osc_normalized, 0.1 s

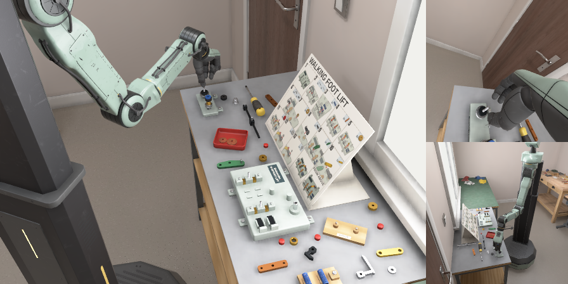R 689 -86 102, 3 0 -100, 100 2 3, 34, tips 19 30 149, 31 83 150, 9 83 150, -13 49 79. Base. Camera -578 -664 965, 70 31 -65, 37 -93 -5

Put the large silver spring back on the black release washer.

[0.020, -0.130, 0.002, 0.000, 0.000, 0.000, 0.55, 0.000, 0.000, 0.000, 0.000, 0.000, 0.000, 0.000, -0.013, 0.000, 0.000, 0.000, 0.000, 0.000, 0.000, 0.000]
